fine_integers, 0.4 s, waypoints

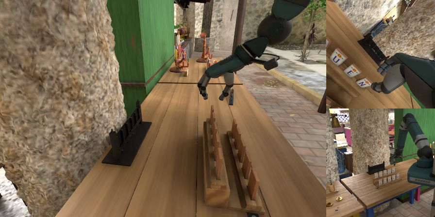R 473 -329 181, 0 -19 -98, 88 -47 9, 35, tips 15 21 124, 21 72 125, 4 72 125. Base. Camera 778 126 387, -25 -87 -43, -96 29 -4
47306,-32924,18072,25536,15240,-1468,3548,1534,2147,12426,2110,7189,12543,412,7201,12499,0,0,0

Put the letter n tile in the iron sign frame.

47279,-32987,14167,25336,15419,-1608,2087,1544,2925,12426,2108,6293,12547,415,6484,12500,0,0,2
